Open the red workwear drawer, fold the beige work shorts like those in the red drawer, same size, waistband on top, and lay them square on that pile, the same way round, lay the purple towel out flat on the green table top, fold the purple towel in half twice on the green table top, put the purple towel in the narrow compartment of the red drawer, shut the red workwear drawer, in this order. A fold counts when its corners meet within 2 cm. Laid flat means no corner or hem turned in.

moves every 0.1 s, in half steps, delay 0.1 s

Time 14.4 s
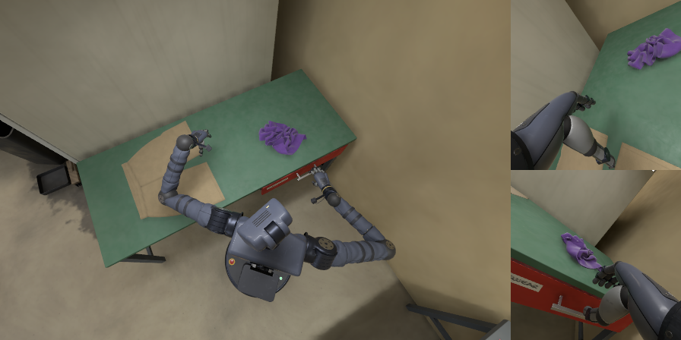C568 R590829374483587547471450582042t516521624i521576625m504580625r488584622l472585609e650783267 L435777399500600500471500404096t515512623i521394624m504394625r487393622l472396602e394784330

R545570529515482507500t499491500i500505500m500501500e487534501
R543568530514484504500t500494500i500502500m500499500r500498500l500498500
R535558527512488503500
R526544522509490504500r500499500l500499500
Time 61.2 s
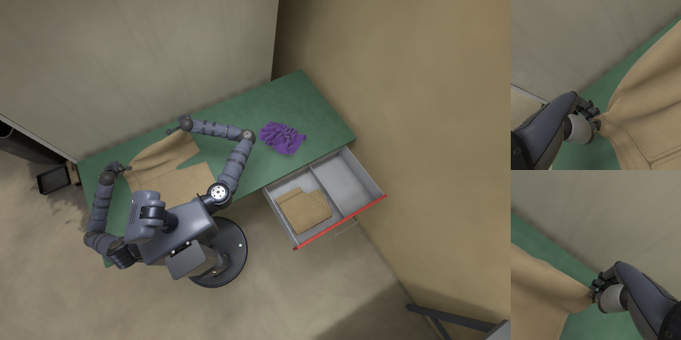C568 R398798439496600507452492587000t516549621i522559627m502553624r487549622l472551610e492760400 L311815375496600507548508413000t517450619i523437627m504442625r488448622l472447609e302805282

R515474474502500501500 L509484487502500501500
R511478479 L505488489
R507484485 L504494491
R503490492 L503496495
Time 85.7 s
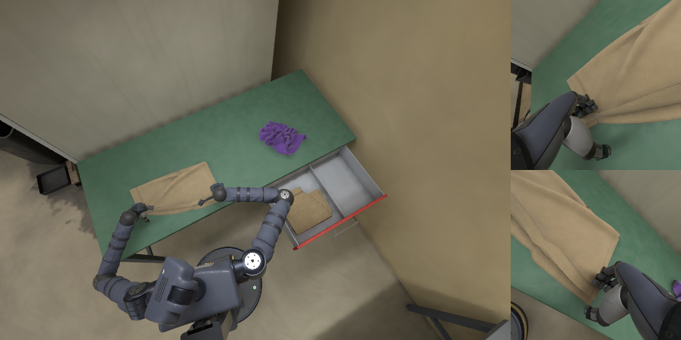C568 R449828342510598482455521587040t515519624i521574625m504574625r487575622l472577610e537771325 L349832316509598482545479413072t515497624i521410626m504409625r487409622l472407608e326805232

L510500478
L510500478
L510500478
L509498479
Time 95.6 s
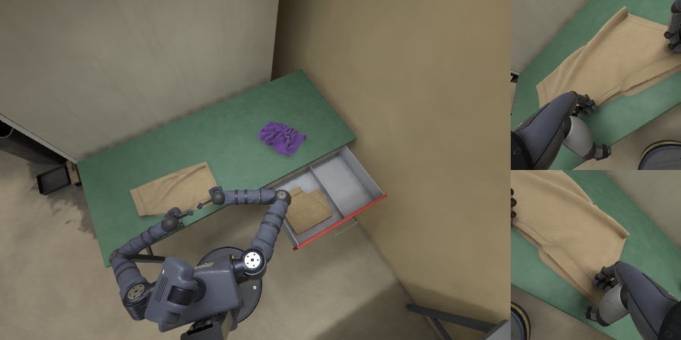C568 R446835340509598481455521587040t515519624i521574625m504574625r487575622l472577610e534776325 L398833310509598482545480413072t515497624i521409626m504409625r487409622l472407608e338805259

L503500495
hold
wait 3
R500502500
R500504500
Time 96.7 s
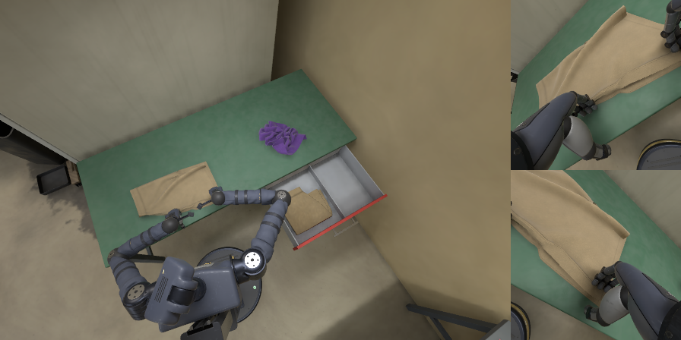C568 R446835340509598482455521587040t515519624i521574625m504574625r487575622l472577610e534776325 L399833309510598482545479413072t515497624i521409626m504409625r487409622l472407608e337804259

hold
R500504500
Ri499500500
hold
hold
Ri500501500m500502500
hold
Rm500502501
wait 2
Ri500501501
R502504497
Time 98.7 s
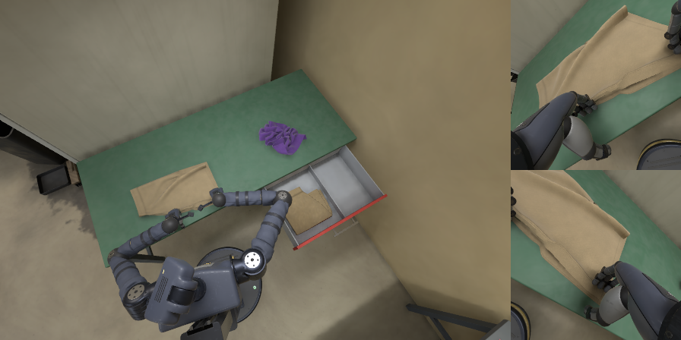C568 R447835338509598482455520587041t515519624i521576626m505575626r487575622l472577610e536776324 L399833309510598482545479413072t515497624i521409626m504409625r487409622l472407608e337804259

R504504491i500498499
R504504491
R504504493i500498500
hold
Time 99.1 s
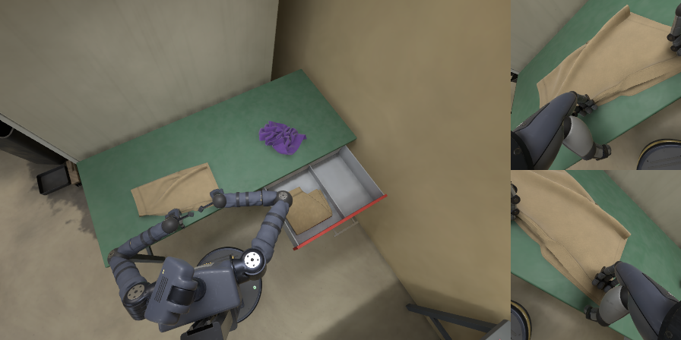C568 R448836336509598482455520587040t515519624i521574625m505574625r487575622l472577610e536776324 L399833309510598482545479413072t515497624i521409626m504409625r487409622l472407608e337804259

Rm499499500
hold
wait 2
R502496497m500501500r500501500 L501492498e497492505
R502486497t500498500i500502500m500503500r500503500l500502500 L502482494e493482510
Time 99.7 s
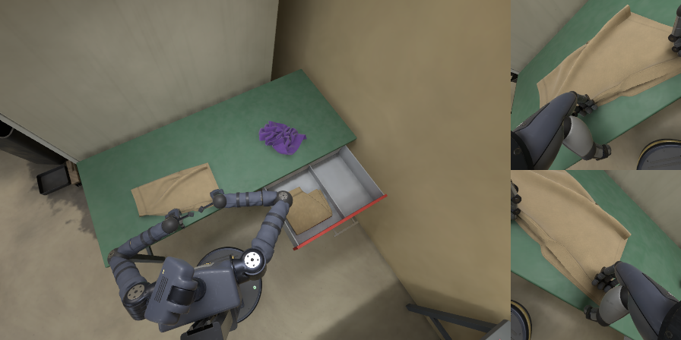C568 R448835336509598482455520587040t515519624i521574625m504574625r487575622l472577610e536776324 L399833309510598481545479413072t515497624i521409626m504409625r487409622l472407608e337804259

R501470498m500504500 L501466491e487468516
R500456500500502500500t500496500i500504500m500504500r500503500l500504500 L499456487500502500500e483458520
R499456502503512499500i500503500r500502500 L492460490503512499500e471450508
R496466502503524499500t500497500i500504500m500502500r500503500l500503500 L484470495503524499500e459446490
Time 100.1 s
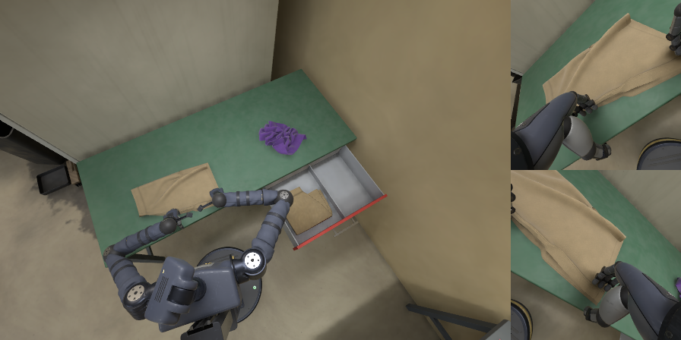C568 R448828336509598482458520588047t515516624i521578625m504578625r487578622l472581610e536773325 L398825307509598482542480411072t515497624i521409626m504409625r487409622l472407608e333795262

R490474505503530499500t500498500 L475478503504530500500e457452474
R484480506506532499500t500497500i500503500m500502500r500503500l500502500 L466484512504532500500e460468462
R479482510506534499500 L460488517506534499500
R477484514506534499500t500497500i500502500m500503500r500502500l500502500 L457488522506534499500
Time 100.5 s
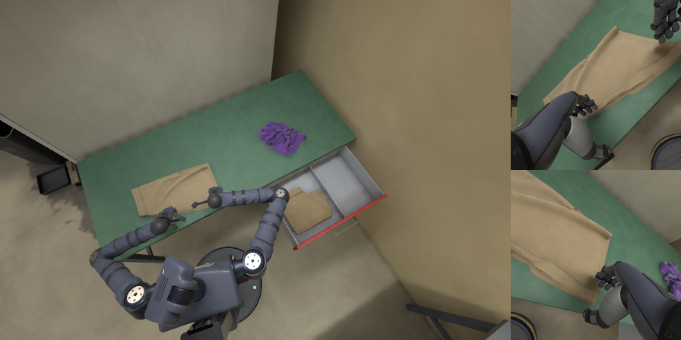C568 R445823337505599484480517597053t515513624i521581625m504580625r487582622l472583610e529772328 L392821309505599484520483403072t515497624i521409626m504409625r487409622l472407608e325787255

R474486514506532499500 L452490526506532499500
R470488516506532499500t500498500i500502500m500503500r500502500l500502500 L450490529506532499500
R467490517506534499500 L448492533506534499500
R466492516506534499500t500498500i500502500m500502500r500503500l500502500e443486515 L447492537506534499500
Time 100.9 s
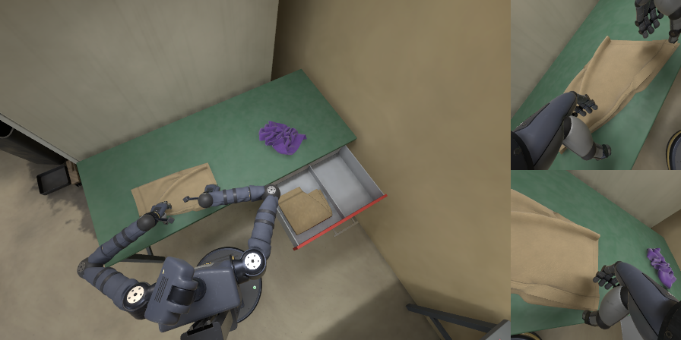C568 R439820341502599487505513599058t515511624i521583625m504584625r487584622l472586610e518772331 L381819316502599487495487401072t515497624i521409626m504409625r487409622l472407608e318782246

R465494518504532500500i500502500e439476513 L447494537507532500500
R465494520504532500500t500497500i500503500m500502500r500503500l500502500e440468511 L449496538507532500500
R468494520506534499500i500502500e440470509 L449496538506534502500
R469494518506534499500t500497500i500502500m500503500r500502500l500502499e439466506 L453496539504534500500
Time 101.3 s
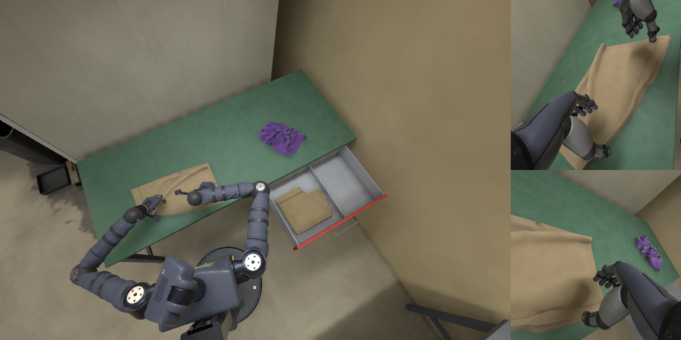C568 R431819345499600490529510595063t515508624i521586626m504586625r487587622l472589609e505766334 L370818324499600491471491405072t515497624i521409626m504409625r487409622l472407608e316779241

R470498516506534499500e441472502 L457498537506534499500
R470498516506532499500t500498500i500502500r500502500l500502499e445472500 L462498533506534499500
R473500516506532499500e449472498 L469500530506534499500
R476502515504534498500t500498500i500502500m500501500l499505499e446474496 L474504529506534499500
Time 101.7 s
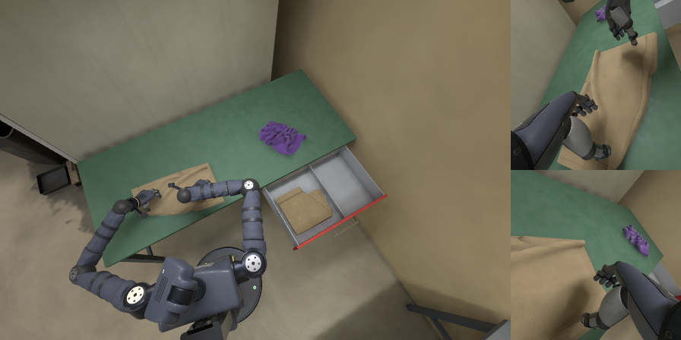C568 R425819349498600494552506585067t515506624i521588626m504588625r487589622l473587610e493760334 L361818332498600495448494415072t515497624i521409626m504409625r487409622l472407608e317779243

R480510513504534498500e449482493 L477510528506534499500
R480518513504534498500m500502500r500501500e449488491 L475518527503534499500e505504510
R480526513501534498500e447492490 L476526525503534499500e514510530
R480532513501532498500t500499500i500501500r500502500l500501500e447498487 L478534526501534498500
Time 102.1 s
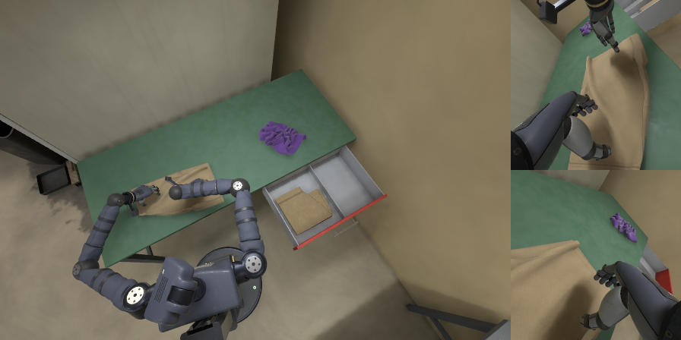C568 R421822352499600497572503569070t515504624i521589626m503589625r487590622l472591608e481757332 L356821338498600498428497430072t515497624i521409626m504409625r487409622l472407608e319780248

R481536514504532498500 L481540526501534498500
R481540514504532498500i500501500m501501500l500501500 L482540524503532499500
R486538510501528498500 L487536520503528499500
R488530507501522498500m500501500e471536486 L490530515501522498500
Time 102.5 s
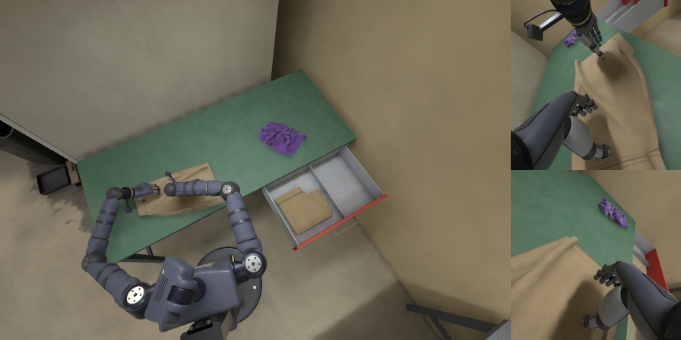C568 R417830355500600498586501551071t515504624i521590626m504590625r487591622l472592608e471762329 L353830343499600499414499449072t515497624i521409626m504409625r487409622l472407608e324784256

R492520505501514498500e483532489 L493520510501514498500
R496512502501510498500e491524492 L497510505502508501500
L501504503502504501500
R500502500 L500502500500502500500
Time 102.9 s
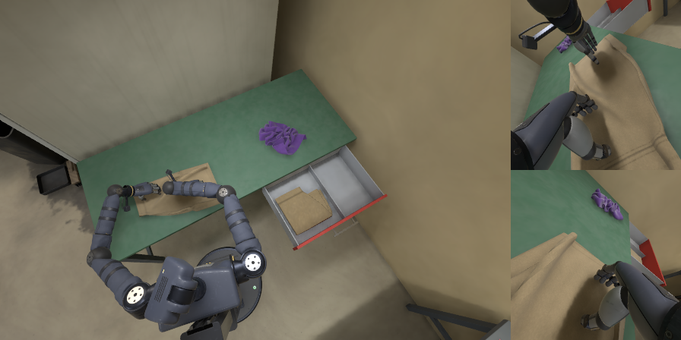C568 R416833356501600499590500544072t515504624i521590626m504591625r487591622l472593608e468767327 L352833345500600500410500456072t515497624i521409626m504409625r487409622l472407608e326785258

hold
hold
R500502500 L500502500
R500506500e506512499 L500506500
R501512498e504524498 L500512500
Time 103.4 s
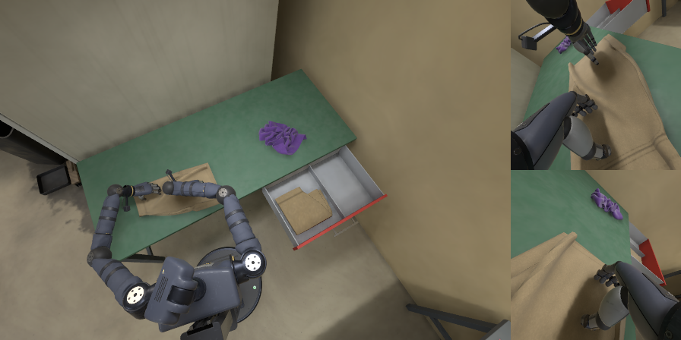C568 R416834356501600499590500544072t515504624i521590626m504591625r487591622l472593608e468768327 L352833344500600500410500456072t515497624i521409626m504409625r487409622l472407608e326786259

R502514501e504520498 L500514500
R502514501 L500512500
R500510500 L501510498
hold
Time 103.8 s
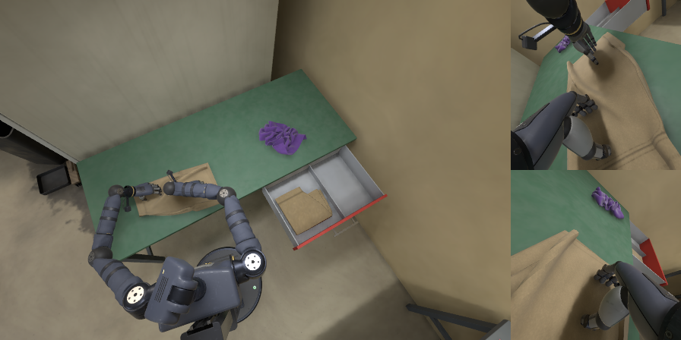C568 R416837356501600499590500544072t515504624i521590626m504591625r487591622l472593608e468771327 L352836344500600500410500456072t515497624i521409626m504409625r487409622l472407608e326787259

hold
Rt501499500
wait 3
R500504500t500499500 L500504500
Ri499501499 L500506500
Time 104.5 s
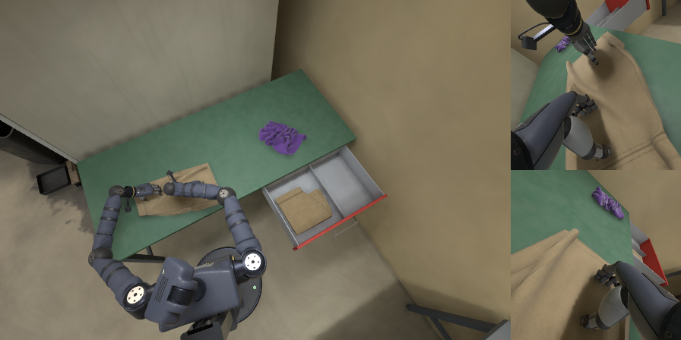C568 R416837356501600499590500544072t515504624i521590626m504591625r487591622l472593608e468771326 L352836344500600500410500456072t515497624i521409626m504409625r487409622l472407608e326787259

Rm501499500 L502508501
R500504500i499501500 L502508501
R500506500t500498500 L500510500
hold
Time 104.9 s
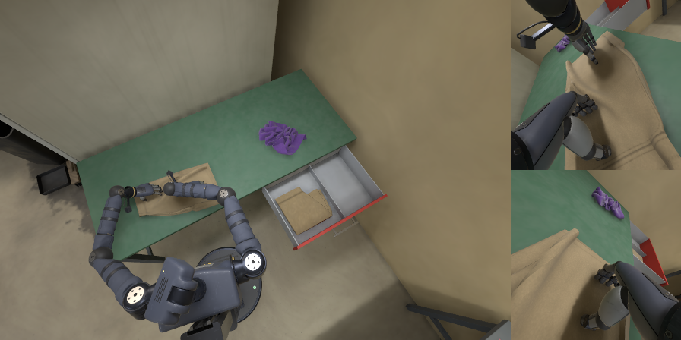C568 R416837356501600499590500544072t515503624i520591625m504591625r487591622l472593608e468771326 L352837344500600500410500456073t515497624i521410626m504409625r487409622l472407608e327787259

Lm500500501
Ri501500500
Lt501500501
Rm500500501
Rm499500501
Lt501501500
Lt501495500i500503500m500502500r500506500l501506501
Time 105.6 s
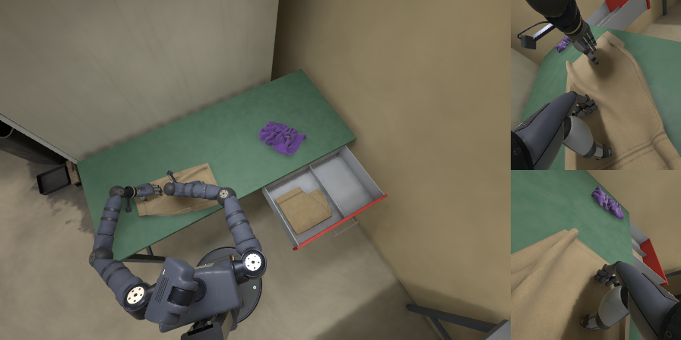C568 R416837356501600499590499544072t515503624i521590625m504590625r487591622l472593608e468771326 L352837344500600501410500456073t515497625i521410626m504410625r487409622l472407608e327787259

R499508502499498502500 L501510498499498502500t501486500i500507500m500504500
R501508506499496502500 L502510497499496502500t501478499i500511500m500507499r500505500
R502506511499492502500 L505510496498494499500t501483499r500504500l500502500
R502508518500490500500i500501500 L506512494498490499500t501491499i500508500m500507500r500507500l499506500
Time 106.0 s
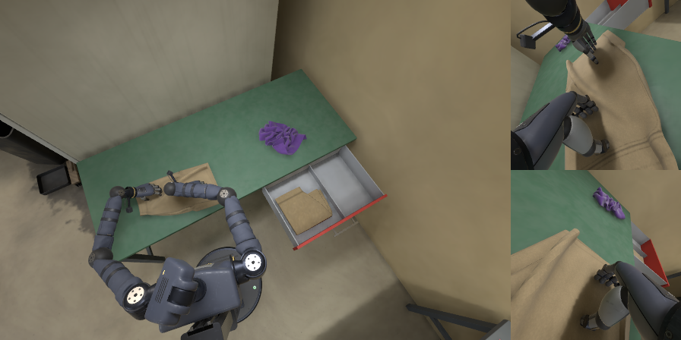C568 R416837357500600499588500547072t515502624i521590625m503589625r487591622l472593608e468771327 L353837344500600501411500454051t515482625i521417626m504415624r487415622l473414609e326788258

R504508527500486500500t500500501 L510512492498486499500i500508499m500508500r500510500l499510500
R506506530499484502500m501502500 L515512488497484501500t501500500r500509500l500509500
R508506532499482502500m501503500 L518512488497484501500t501501500i500505500m500505500r500507500l500506500
R506508530500482500500t501498500 L517510489499482502500m500504500r500505500l500504500
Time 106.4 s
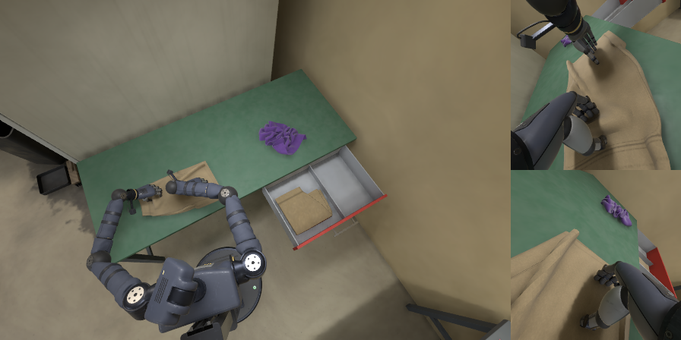C568 R417837362500600499583500556072t515502625i521589625m504588625r487591622l472593608e470770328 L355837342500600501417500444043t514481624i521423625m504423625r487426622l472425609e324788254

R506508530500484500500t501504500i500497500m500498500r500492500l500493501 L517512489500482500500t501501500l500503500
R506506530500484500500t501513500i500493500m500496500 L518512488498482499500i500502500r500502500
R505508532500482500500t501521500i500490500m500494500 L518512488497484501500r500502500l500502500
R504508531500482500500t501517500i500492500m500495500r500496500l500496500 L519512489497484501500
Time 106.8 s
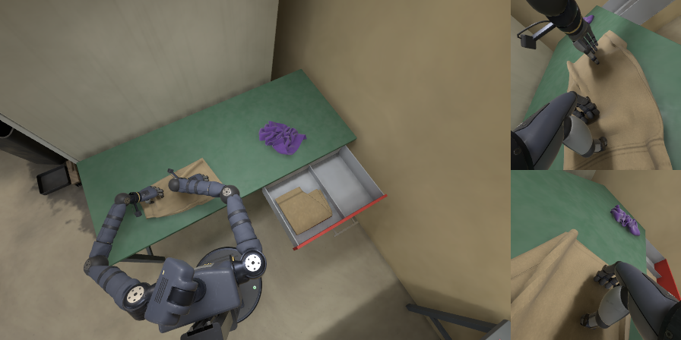C568 R417837367501600499575500566060t515508625i520583625m504583625r487584622l472586609e472768329 L359837340500600501425500434043t513483624i521425625m504425625r487430622l472428609e322788249

R505508529502482501500t500510499m500496500r500495500l500494500 L519512489498482499500
R505508529502482501500t500505499i500497500m500497500r500493500l500493500 L521512490498482499500
R505508529500482500500t500504499i501497500m500496501r500492500l500493500 L523512491497484501500
R503508528500484500500t500503500r500493500l500494500 L523514491497484501500
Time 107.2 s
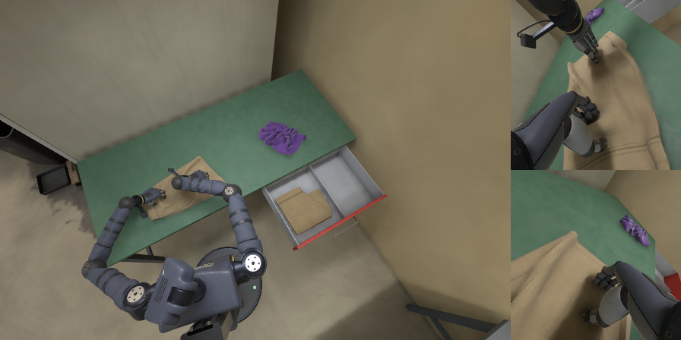C568 R418837372500600499566501575049t515513625i520577625m504577625r487576622l472578609e475767330 L363837338500600501434501425043t513483624i521425625m504425625r487430622l472429609e321789247

R503508528500484500500i501498500m500497501r500495500l500495500 L523514491497482501500
R501508527500482500500t500503500r500497500l500496500 L524512489498482499500
R501508527500482500500i500499500r500498500 L525512490498484499500
R501508527500482500500m500499500r500498500l500498500 L525512490497484501500
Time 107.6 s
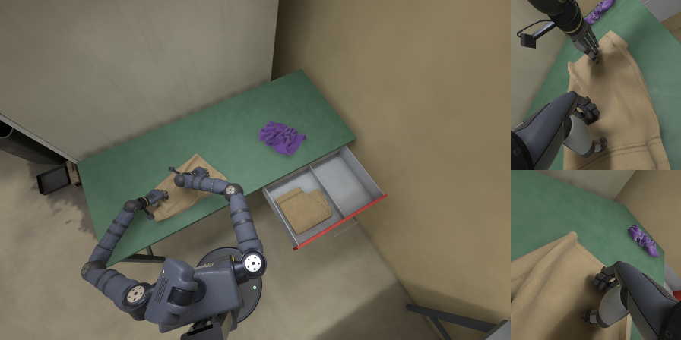C568 R418837377500600499556501583046t515512625i521574625m504573625r487571622l472572609e477767330 L368837337500600501444501417043t513483624i521426625m504426624r487431622l472429609e321789245

R500508526500482500500r500498500 L527512491497482501500
R501508524500484500500l500499500 L527512491498482499500
R501508524500484500500l500499500 L529512492498484499500
R499508523501482498500r500499500 L530512491498484499500
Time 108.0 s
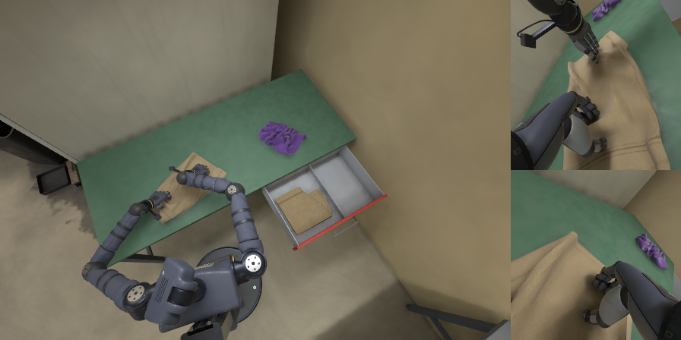C568 R418837382500600499546501589045t515512625i521573625m504572625r487569622l473571609e479766331 L373837335500600501455501411043t513483624i521426625m504426624r487431622l472429609e321791245

R499508523501482498500 L532512492497482501500
R500508522500484500500 L529512492497484501500
R501508517500486500500 L525512495498486499500
R500508514500488500500 L519512496498490499500
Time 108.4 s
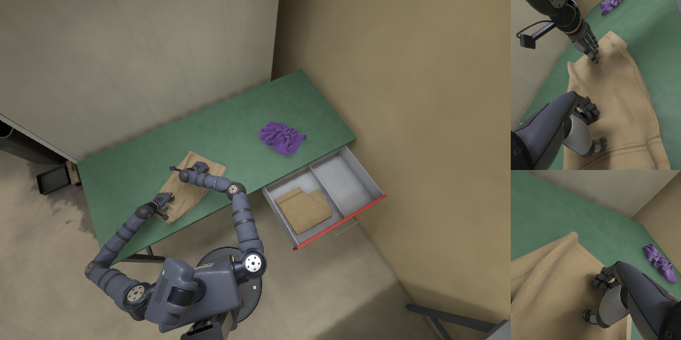C568 R417837385500600499535501594045t515512625i521573625m504572625r487568622l473570609e480766331 L379837334500600501466501406043t513483624i521426625m504426624r487431622l472429609e323793246

L514512497498494499500
R502508508500496500500i500500501l500499500 L509512497497496501500
hold
Rm500500501
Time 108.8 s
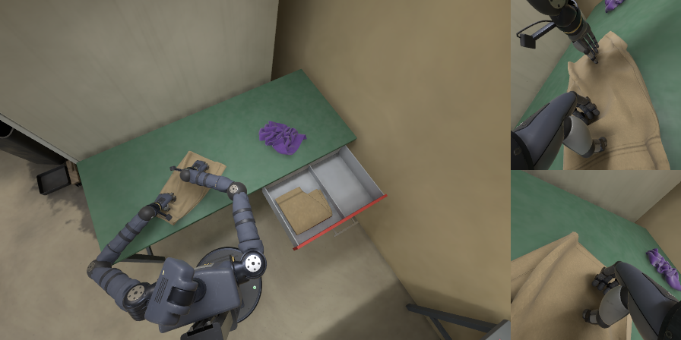C568 R417837386500600499531501595045t515512625i520572626m504572625r487568622l473570609e481766332 L381837333499600501469501405043t513483624i521425625m504426624r487431622l472429609e324794247

Rt500504500i501500500m500499501r500499500l500499500 L501512498498500499500
hold
Rr500499500l500499500
Rt500504500r500499500l500499500
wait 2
R501510503t500505500m500501500r500503500l500503500 L503514499r500498500l500498500
R500510504498496499500t500506500i500502500m500503500r500507500l500507500 L507514497497496501500i500499501m500499501r500495500l500495500
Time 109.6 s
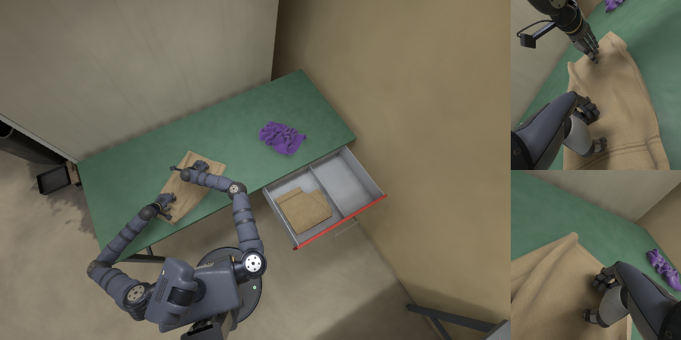C568 R417837386500600500531500595043t515513625i521572625m504571625r487566622l473568609e481766332 L381837333500600501469501405043t513483624i521425625m504426624r487430622l472428609e324794247

R498510506498494499500i500503500m500504500r500508500l500508500 L510514495497494501500r500494500l500494500
R497510508500492500500t500506499 L513516494498492499500t503499501i501499500
R495510511500488500500t500506499i500502500 L517516492498490499500
R495510511500486500500t501506499i500502500m501502501 L523516491497486501500t504498501r500499500
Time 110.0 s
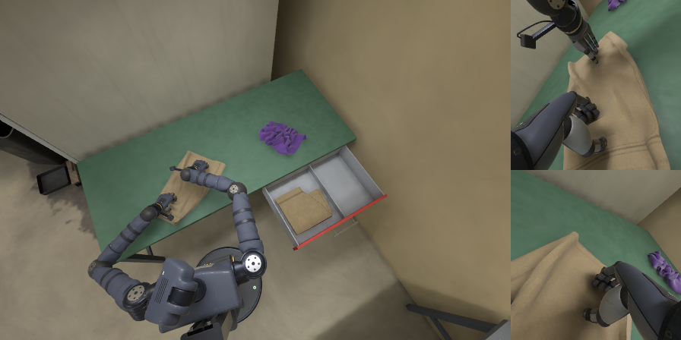C568 R416837387500600499526501596043t514516625i521574625m504574625r487575622l473577609e481766332 L382837333500600502474502403043t512483624i521424625m504424625r487424622l472423609e325795247

R495510511500486500500t501506499m501502501 L523516491496486500500
R495510511500486500500 L524514489496486500500t505499500
R492510512500486500500t501506500m500502501 L523514491498486499500
R492510512498486499500t500504500i501500500m500501500r500496500l500496500 L524514492498486499500t505500500i500501500
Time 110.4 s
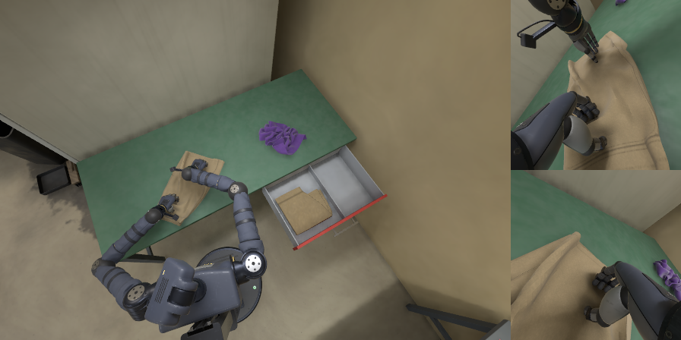C568 R415837389500600500516500599041t515518624i521575625m504574625r487575622l473577609e482766332 L387837331499600501484501401043t514482624i521423625m504424625r487424622l472422609e327798249

R492510509498486499500t500507499i500497500m500499500r500495500l500495500 L524514492497486501500
R492510509500484500500t501512498i500494499m500497499r500495500 L524514492497486501500i500502500
R493510507500484500500t501510499i500495500m500498500l500498500 L524514492498486499500
R493510507500486500500t501505500i500498500m500499501r500498500l500498500 L524514492498486499500
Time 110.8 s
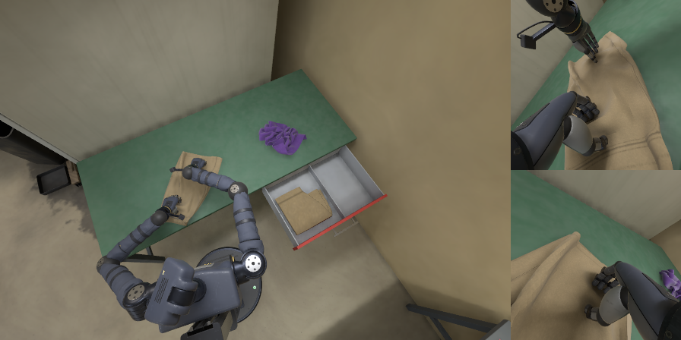C568 R413837390500600500506500600033t515524623i521572625m504572624r487570622l473572609e482766332 L392837330499600501494501400043t515482624i521423625m504424625r487424622l472422609e331801252

R493510507500486500500t500502500m500499501r500498500l500497500 L523514494497486501500
R491510506500486500500t500501500r500497500l500497500 L525514495497486501500i501503500
R491510506498486499500 L527514496498486499500t503501500
R491510506497484501500t500501500 L525514495498486499500m500501500
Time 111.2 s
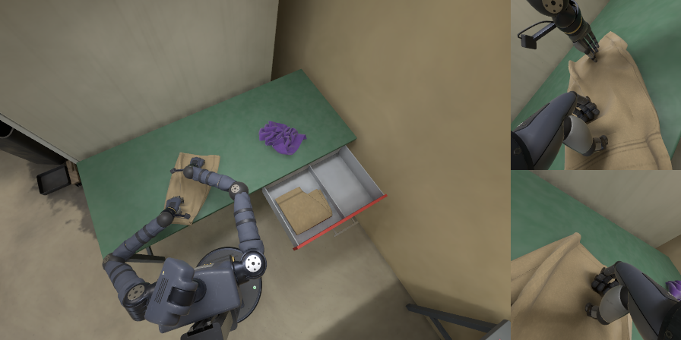C568 R412837391501600500496500600032t515523624i520570625m504570625r487567622l473569609e482766332 L396837329499600501505501400042t515481624i521424625m504424625r487424622l472422609e335805255

R491510506499484502500l500499500 L525512495498486499500i500502500
R492512505500486500500t501501500 L527512496497486501500
R492510505500486500500t501501500 L525512497497484501500
R492510505500486500500 L525512497498484499500
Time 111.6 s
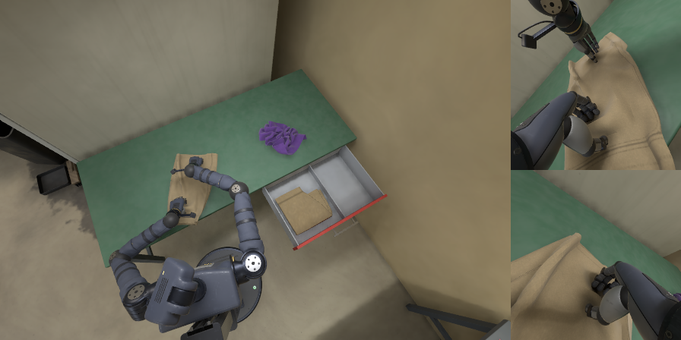C568 R410837392501600500485500599033t514522624i520570625m504570625r487566622l473568609e483766332 L401837328499600501515501401043t516482624i521425625m504424625r487424622l472422609e341808259

R492510505500486500500t501501500 L525512497498486499500
R493510503498486499500 L524512499497486501500
R492510502498486499500 L526512500497486501500
R492512502500486500500 L526512500498486499500t502500501
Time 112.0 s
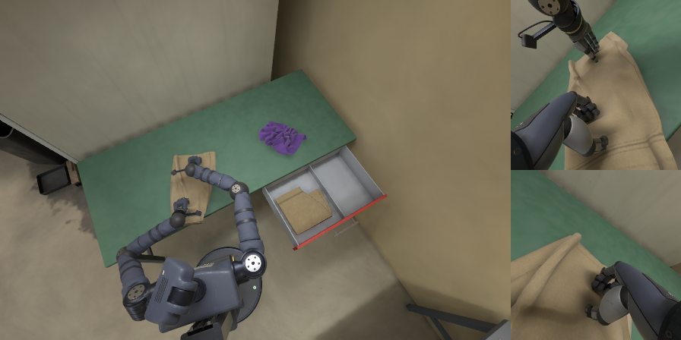C568 R408837392501600499475501597033t514521624i520570625m504570625r487566622l473568609e483767332 L406837328499600501526501403043t516482624i521425625m504424625r487424622l472422609e347811263

R492512502500484500500 L526512500498486499500
R492512502499484502500 L526512500497486501500
R492512502499486502500 L525512502497486501500
R492512502498486499500 L525512502497486501500
